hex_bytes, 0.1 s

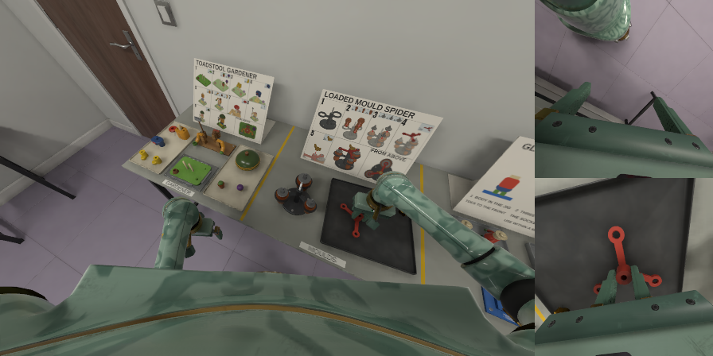R 335 619 240, -1 100 0, -96 -1 29, 25. L -231 656 183, 0 100 0, -100 0 5, 110. Base. Camera 660, 0 83 55, 100 0 0

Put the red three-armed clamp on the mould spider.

7EF89C72680A81575EFF9800800800800800800000800800800
